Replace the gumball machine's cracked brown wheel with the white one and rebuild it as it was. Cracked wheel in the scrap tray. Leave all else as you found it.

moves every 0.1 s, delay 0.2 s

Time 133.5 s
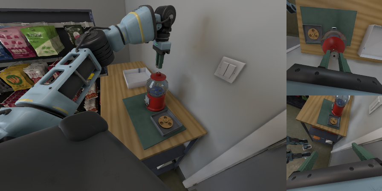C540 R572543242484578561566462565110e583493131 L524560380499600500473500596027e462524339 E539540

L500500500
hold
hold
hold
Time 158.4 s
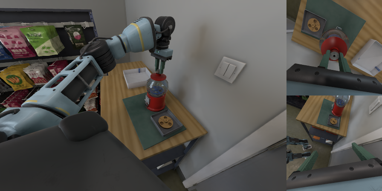C540 R572543242484578561566462565110e584493131 L524568380500600500437500577032e461532341 E539540

L500500500500444499500
L500500500500444499500
L500501500500444499500e499497500
L500500500500444500500
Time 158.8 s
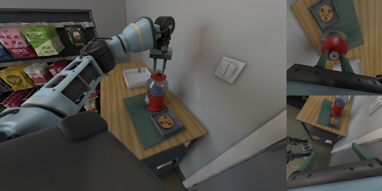C540 R572543242484578561566462565110e584493131 L524568380500600500401500516038e461532341 E539540

L500499500500444500500
L500500500500443499500
L500500500500443499500
L500500500500444499500
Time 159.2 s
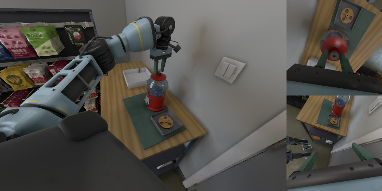C540 R572543242484578561566462565110e584494131 L524568380499600500421500438038e461531340 E539540

L500500500500444499500
L500500500500444500500
L500500500499444500500
L500500500500444499500e499496500
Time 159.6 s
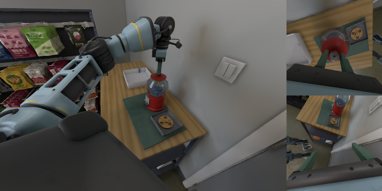C540 R572543242484578561566462565110e584493131 L524568380500600500494500400038e461531341 E539540

L500501500500444499500
L500500500500444499500
L500500500500443500500
L500500500500444500500
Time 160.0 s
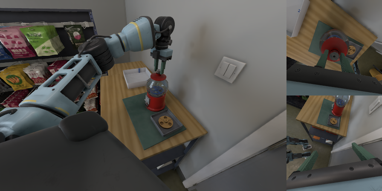C540 R572543242484578561566462565110e584493131 L524568380500600500570500428038e460530340 E539540

L501500500500444499500
L500500500500444499500
L500500500499443500500
L500500500499444500500
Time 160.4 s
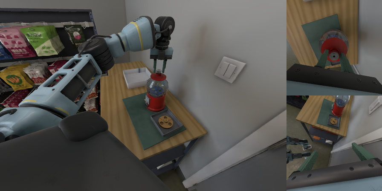C540 R572543242484578561566462565110e584494131 L524568380500600500600500503038e460530340 E539540

L500500500500444500500e500496499
L500500500500444499500
L500499500500443499500
L499501500500445500500
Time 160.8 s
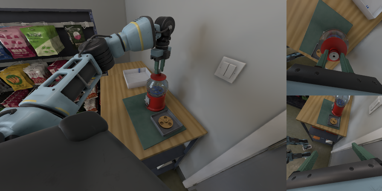C540 R572543242484578561566462565110e584494131 L524568380500600500564500576038e461530340 E539540

L500500500500453500500
L500500500500465500485
L500500500500493500500
L500500500500521500500
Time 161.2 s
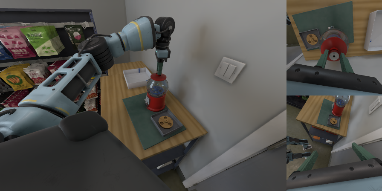C540 R573544242484578561566462565110e584493131 L524568380500600500492500600038e461529340 E539540

L500500500500541500500
L500500500500552500500
L500500500500556501492
L500500500500557501500
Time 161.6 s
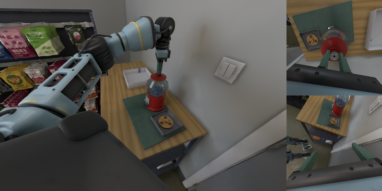C540 R573544242484578561566462565110e584493131 L524568380500600500511500599028e460530340 E539540

L500500500500557501500
L500500500501556501500
L500500501501556501500
L500500501501557501500e502497500
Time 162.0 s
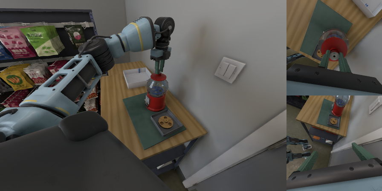C540 R573544242484578561566462565110e584493131 L524568380501600500581500559028e461531340 E539540

L500500501501556501500
L500500501501556501500
L500500501501556501500
L500500501501556501500
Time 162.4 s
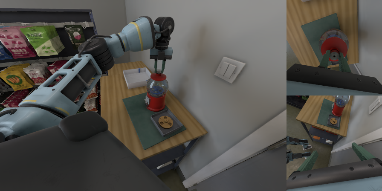C540 R572543242484578561566462565110e584494131 L524568380501600499598499480028e461530340 E539540

L500500501502556501500
L501500500502557500500
L501500500501557500500
L501500500501557500500
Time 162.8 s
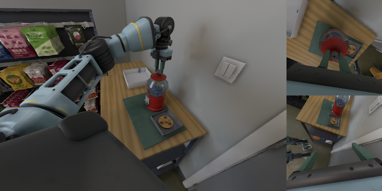C540 R572543242484578561566462565110e584494131 L524568380500600499551499414028e461531340 E539540

L500500500502556500500
L501500500502556500500
L501500500501557500500
L501500500501557500500
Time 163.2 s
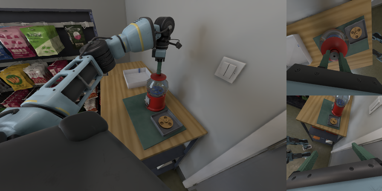C540 R572543242484578561566462565110e584493131 L524568379500600499470499404028e461531340 E539540

L500500500501557500500
L500500500501555500500
L500500500501548500500
L500499500501537499500
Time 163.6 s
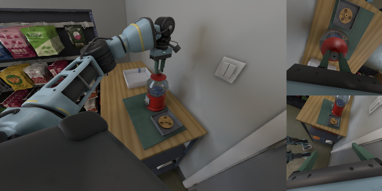C540 R572543242484578561566462565110e584493131 L524568379499600499409499458028e462532340 E539540

L500499500501521499500
hold
hold
hold
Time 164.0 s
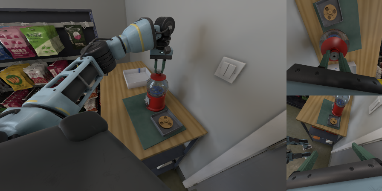C540 R572543242484578561566462565110e584493131 L524568379499600499401499511028e461532340 E539540

L500499500501522499500e497495500
L500499500501544500500
L500499500501553500500
L500499500500550500500
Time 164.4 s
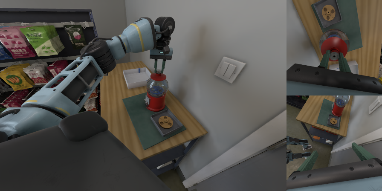C540 R572543242484578561566462565110e584493131 L524568380499600499403499524028e461532340 E539540

L500499500500532500500
L500499500500513500500
hold
hold
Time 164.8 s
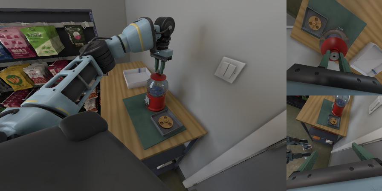C540 R572543242484578561566462565110e584494131 L524568380500600500436500577028e461532341 E539540

hold
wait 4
L499498500500502500520
hold
hold
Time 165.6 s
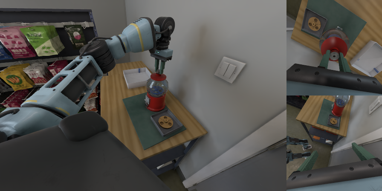C540 R572543242484578561566462565110e584493131 L524568380500600500438500578028e461532340 E539540

hold
hold
hold
hold
hold
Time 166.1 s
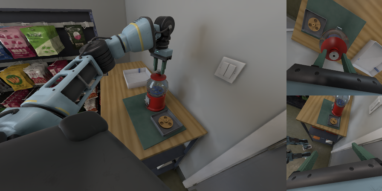C540 R572543242484578561566462565110e584493131 L524568380500600500439500579048e461531341 E539540

L501501500
hold
L500501500
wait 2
L500495500
L499488500
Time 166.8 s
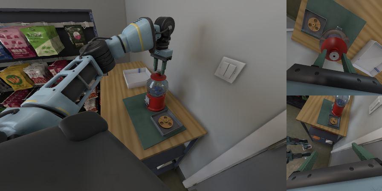C540 R572543242484578561566462565110e584493131 L524568380500600500439500579048e461532341 E539540

L497476499
L493468499500500500540
L480470500500500500540e485482497
L465479500500500500540e469487500
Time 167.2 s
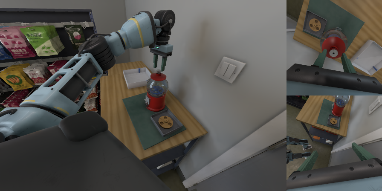C540 R572543242484578561566462565110e584493131 L523561380500600500439500579048e462529340 E539540

Re500499500 L452487501501500500540e455490501
L449492501e452493500
L452496501e457499499
L461496501e466503498
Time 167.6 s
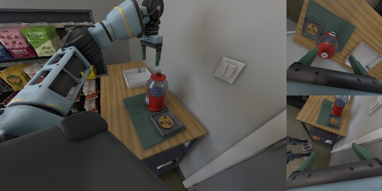C540 R573544242484578561566462565110e584493131 L508553380500600501439499579105e450523340 E539540

L472498500499499501500e478502498
L483498500
L493499500
hold
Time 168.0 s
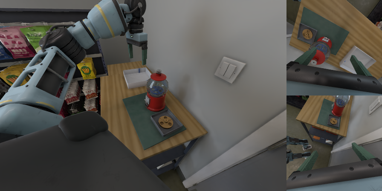C540 R572543242484578561566462565110e584494131 L493551380500600500439500579109e435523339 E539540

hold
L500500500
hold
hold
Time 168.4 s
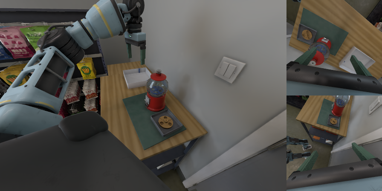C540 R572543242484578561566462565110e584493131 L492551380500600500439500579109e433523339 E539540

hold
hold
hold
hold
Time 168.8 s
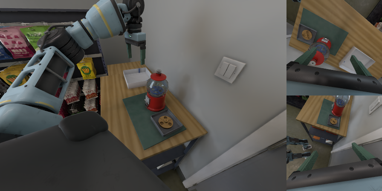C540 R572543242484578561566462565110e584493131 L491551380500600500439500579109e433523339 E539540

done
